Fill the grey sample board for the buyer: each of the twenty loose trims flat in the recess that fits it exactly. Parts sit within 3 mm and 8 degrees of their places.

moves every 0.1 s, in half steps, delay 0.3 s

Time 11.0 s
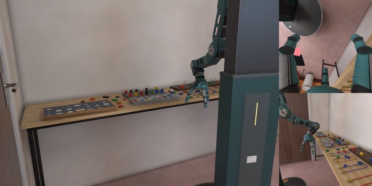C514 R596606595500600500485500599148t500416653i573542653m427542653e607522553

hold
R505500508500492500500t500506500i495497500m505497500
R511500519500478500500t500512500i490494500m510494500
R529492544500460500500t500511500i490494500m510494500
R547482573500448500500t500509500i491495500m509495500
R558466592500442500500t500506500i491495500m509495500
R560448596500442498500t500505500i491495500m509495500
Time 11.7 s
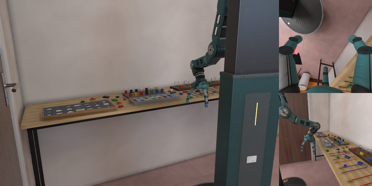C514 R599606599500600500471500596130t500426653i564537653m436537653e607521557

R560432594500444498500t500505500i491495500m509495500
R558424590500446498500t500507500i491495500m509495500
R556420589502448500500t500508500i491495500m509495500
R554418585502448500500t500508500i490494500m510494500
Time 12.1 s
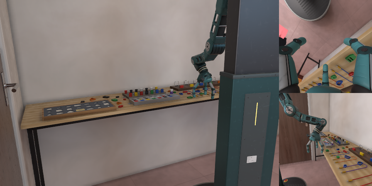C514 R611596618500600499435500576110t500434653i554531653m446531653e607517570

R554416585500450498500t500508500i490494500m510494500
R553414583500452498500t500508500i490494500m510494500
R553414583500452498500t500508500i490494500m510494500
R551412581500454500500t500508500i489494500m511494500
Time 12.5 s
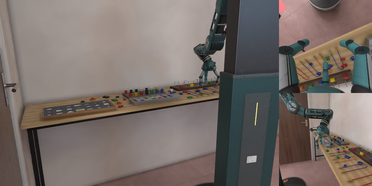C514 R622579636500600500412500547087t500443653i542524653m458524653e610512579

R551410579500456500500t500511500i489494500m511494500
R551410579502460500500t500512500i489493500m511493500
R549412577502464498500t500513500i493496500m507496500
R547410577500470500500t500513499i494497499m506497499
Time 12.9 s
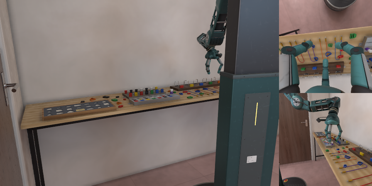C514 R633561653500600499401500516061t500454653i530517653m470517653e614503590

R542420567500480500500t500513499i496498499m504498499
R536434554t500505498i491495497m509495497
R522460533t500517493i475486487m525486487
R507482514t500503501i500500501m500500501
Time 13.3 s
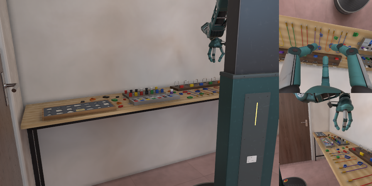C514 R643543669500600499400500495038t500470652i522513652m478513652e619490603

Rt500508498i493496497m507496497
R498500500t500495504i513507506m487507506
hold
hold
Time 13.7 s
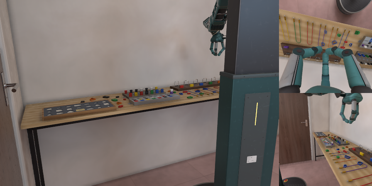C514 R646537673500600500400500494016t500479651i512507649m488507649e620484607

R500504500
R500512500e500512500
R500522498e500524500
R500532498e500534500
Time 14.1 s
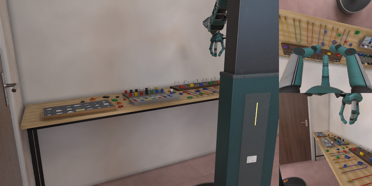C514 R646538673500600500400500494030t500476653i520511652m480511652e620484607

R500540500e500538500
R500550500e500542500
R500550500e500542500
R500544500e500540500
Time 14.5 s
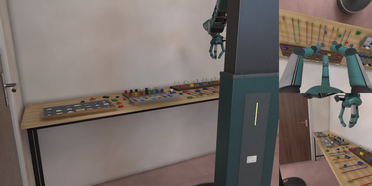C514 R646544673500600500400500494031t500476653i520512652m480512652e620490606

R500540500e500540500
R500540500e500540500
R500540500e500542500
R500542500e500544500
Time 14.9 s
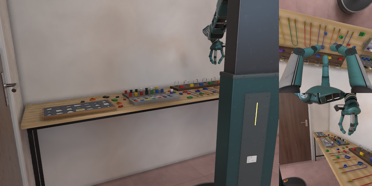C514 R646554673500600500400500494031t500476653i520512652m480512652e620498606

R500544500e500544500
R500542500e500542500
R500540500e500542500
R500542500e500544500
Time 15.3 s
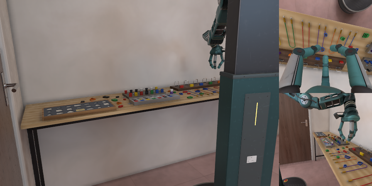C514 R646563673500600500400500494031t500476653i520512652m480512652e620507606

R500544500e500544500
R500544500e500544500
R500542500e500544500
R500542500e500544500
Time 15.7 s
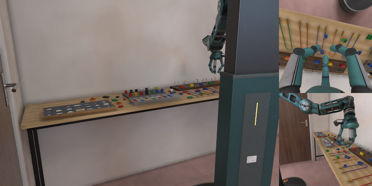C514 R646572673500600500400500494031t500476653i520512652m480512652e620516606

R500542500e500544500
R500544500e500544500
R500544500e500544500
R500546500e500544500
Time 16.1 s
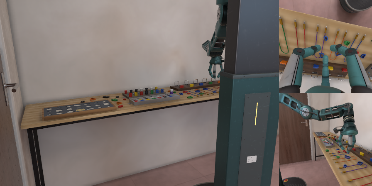C514 R646581673500600500400500494031t500476653i520512652m480512652e620525606

R500540500e500544500
R500532500e500544500
R500520500e500532500
R500510500
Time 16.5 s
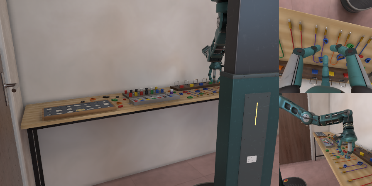C514 R646590673500600500400500494031t500476653i520512652m480512652e620535606

hold
hold
hold
R498532500500498500500t500499500i502501500m498501500
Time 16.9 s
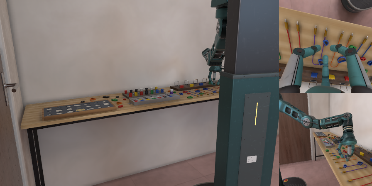C514 R646592673500600500400500494031t500476653i520512652m480512652e620539607

R496560500
R496570498500498500500t500499500
R498556502
R500542500
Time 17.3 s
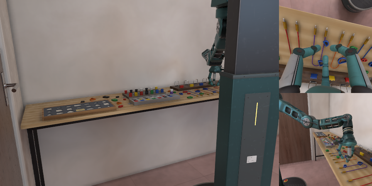C514 R646598673500600500400500493033t500475653i521512652m479512652e620539606

R500526500
R500514500
Rt500499500
hold
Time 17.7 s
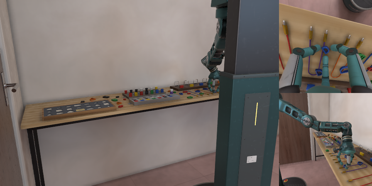C514 R646607673500600500400500493034t500475652i522513652m478513652e620537607

hold
R500506500i500500501
R500502500t500498501
hold
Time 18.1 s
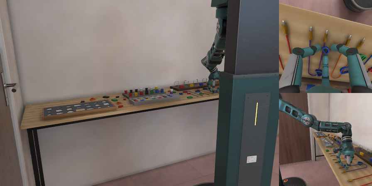C514 R646607673500600500400500493034t500475652i522513652m478512652e620537608

Rt500499500
hold
hold
Rt500505500i496497500m504498500
hold
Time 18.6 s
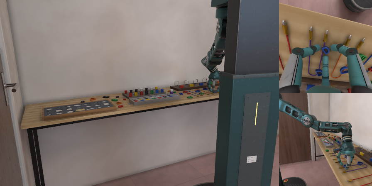C514 R646607673500600500400500493035t500474652i522513653m478513652e620537607

Rt500505500m504498500
Rt500505500i495497500m504498500
Rt500505500m504498500
Rt500501500i498499500m504498500
Rt500501499i498499499m502499499
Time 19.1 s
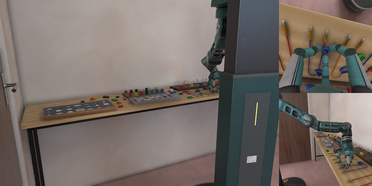C514 R646607673500600500400500493026t500479652i519511652m482511652e620537607

hold
R500502500
R500496500
R500482500
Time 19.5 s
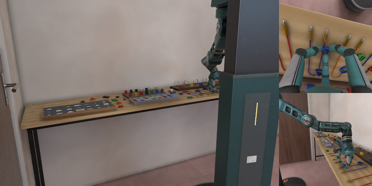C514 R646607673500600500400500493024t500480653i518511653m483510653e620537607

R498464500502500500500
R488452493508506497500
R473448484518516497500
R454452473528526498500
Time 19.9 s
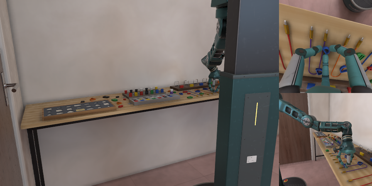C514 R646603673500600501400500493024t500480653i518511653m483510653e620539606

R437462462536534500500
R425474455544540503500
R417482449553544513500
R410490444557546520500
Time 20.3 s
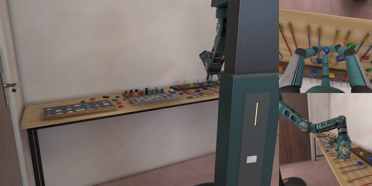C514 R637594669503598519400501509024t500480653i518511653m483510653e615553596

R406496442556544530500
R402500442555540539500
R400502442549536549500
R396504441542532557500
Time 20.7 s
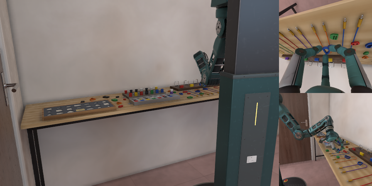C514 R619591659503584554409480536024t500480653i518511653m483510653e607568576

R392504439532528566500
R388504437521522573500
R386502437507518578500
R384502437495516578500
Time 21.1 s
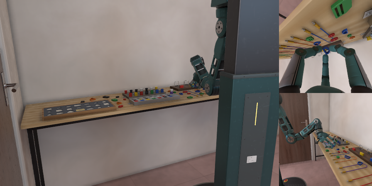C514 R597590647491562578435437543024t500480653i518511653m483510653e606576555

R382502438481514577500
R380502436469512574500
R380500438458512567500
R380500438450512559500
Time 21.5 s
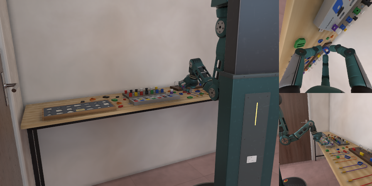C514 R573590634471552580483415550024t500480653i518511653m483510653e608579544

R380498442441516550500
R382498444434520540500
R388498447432522526500
R392498447431526515500
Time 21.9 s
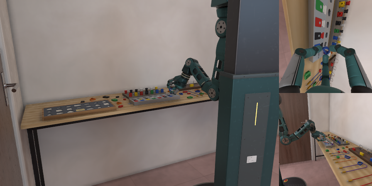C514 R548590621455561565522437574024t500480653i518511653m483510653e605578547

R395498451432530502500
R395498451433536492500
R394498449437540482500
R392500447442546476500
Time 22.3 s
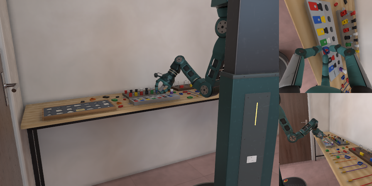C514 R526591610457581540544480588024t500480653i518511653m483510653e594574557

R392504449450550469500
R401508452460550467500
R419514461472540470500
R444518472482530477500
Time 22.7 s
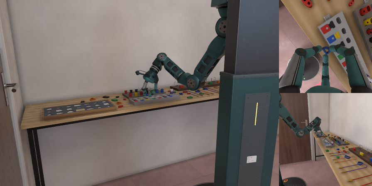C514 R505592598481597513569504572024t500480653i518511653m483510653e574564565

R473512486491516489500
hold
R500500502
hold
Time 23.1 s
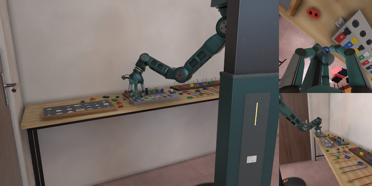C514 R493594591501600500584500554024t500480653i518511653m483510653e561555567

hold
hold
hold
B500500504
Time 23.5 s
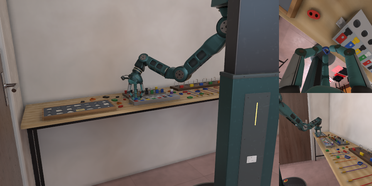C514 R493594592500600500584500554024t500480653i518511653m483510653e561555567

B499500513
B498500527
R500500498 B498500540
B497500551
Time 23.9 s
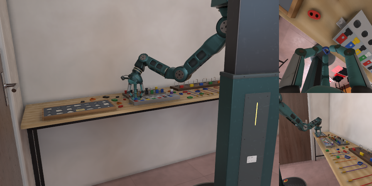C514 R492594590500600500583500555024t500480653i518511653m483510653e561555566

R498500496 B496500560
B496500569
B496500575
B495500579
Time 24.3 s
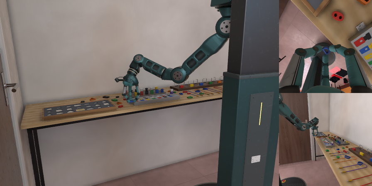C514 R483595571500600500575500566024t500480653i518511653m483510653e555555557

B495500580
B495500581
B495500579
B495500576
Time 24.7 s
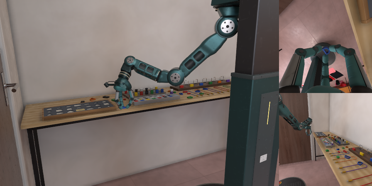C514 R474595539500600500558500581024t500480653i518511653m483510653e547555540

B496500569
B496500561
B497500550
B498500538
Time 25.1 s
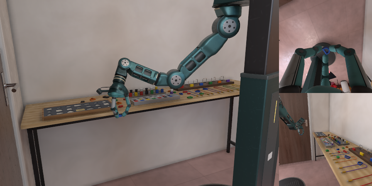C514 R473595506500600500539500592024t500480653i518511653m483510653e544555523

R500500504 B498500527
B499500514
R500500504 B503500502
B511500491
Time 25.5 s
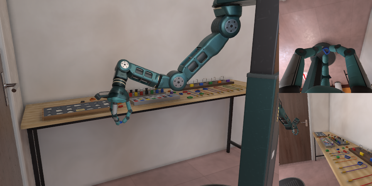C514 R475595488500600500528500596024t500480653i518511653m483510653e543555514

B522500483
B534499475
R496502506 B545499467
B553498462
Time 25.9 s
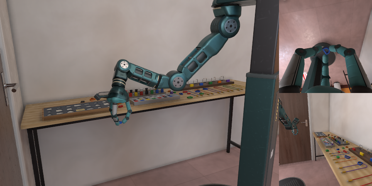C514 R472594492500600500529500596024t500480653i518511653m483510653e540555517

R498500504 B561498458
B566497455
B569497454
B569497453
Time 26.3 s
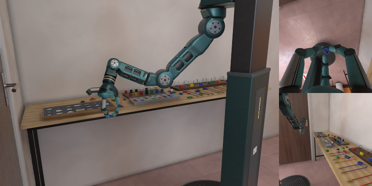C514 R456594522500600500539500592024t500480653i518511653m483510653e526555540

R500500502 B569497454
B566497455
B561497459
B554498464
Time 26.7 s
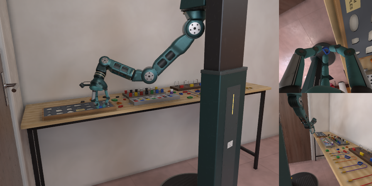C514 R438595564500600500551500586024t500480653i518511653m483510653e511555572

B546498470
R502498496 B537499476
R502498494502500500500 B526499483
B514499492
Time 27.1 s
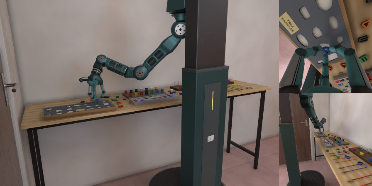C514 R428595600500600499560501580024t500480653i518511653m483510653e501555599

R502498494
hold
hold
hold
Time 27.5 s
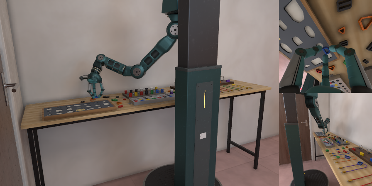C514 R426595611500600500563500578024t500480653i518511653m483510653e499555608

hold
R497508490 B500500500
R499516478
R498524476
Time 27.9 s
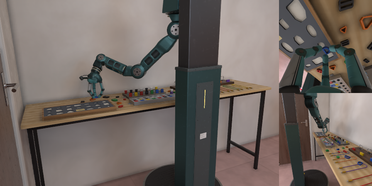C514 R426595610500600500563500578024t500480653i518511653m483510653e499555607

R499526484
R499524492
R500518498
R500510500
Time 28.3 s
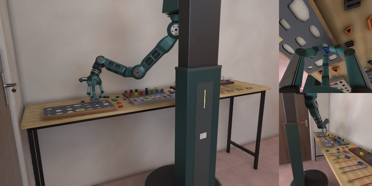C514 R426599606500600500563500578024t500480653i518511653m483510653e500556605

R500504500
R500502500
hold
hold
